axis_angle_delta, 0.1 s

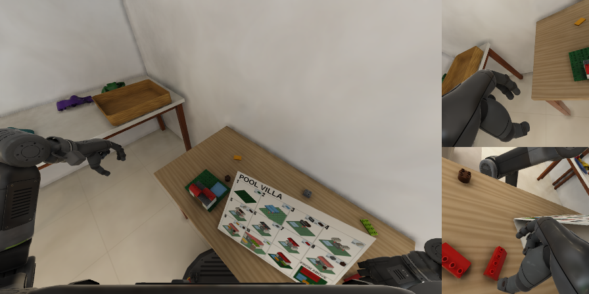R 73 -480 76, 0 0 -100, -25 97 0, 55, tips 15 -1 124, 15 94 125, 6 44 74, -10 40 66, -21 39 60. L 371 370 314, 1 0 -100, -97 26 -1, 50, tips 15 -14 125, 24 -79 125, 6 -79 125, -10 -40 66, -22 -39 59. Base. Head 0 47. Camera 70 -1 727, 68 0 -73, 0 -100 0

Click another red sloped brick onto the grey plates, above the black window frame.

right position: 0.3 0.0 -1.5; rotation: -0.07 -0.29 0.95 0.4; thumb: 0.0 0.0 0.0; index: 0.0 0.0 0.0; middle: 0.0 -0.1 0.0; ring: 0.0 0.0 0.0; little: 0.0 0.0 0.0
left position: -0.1 0.0 0.0; thumb: 0.0 0.0 0.0; index: 0.0 0.0 0.0; middle: 0.0 0.0 0.0; ring: 0.0 0.0 0.0; little: 0.0 0.0 -0.1
base: 0.0 0.0 0.0
